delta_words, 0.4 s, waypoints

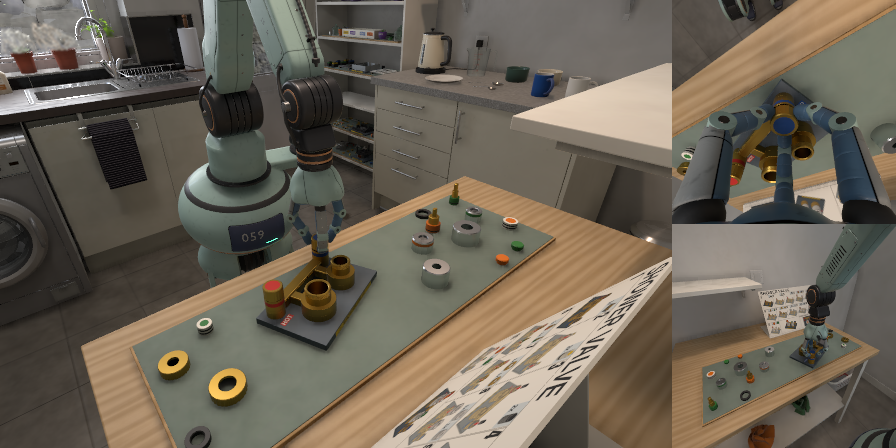R -40 391 600, 0 100 0, 94 0 -35, 26, tips 0 -21 146, 18 11 146, -18 11 146. Base. Camera 469, -1 51 86, 100 2 0

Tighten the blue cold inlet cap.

R left 1 cw 55 close 15t500511495i487493494m513492493 B500500500
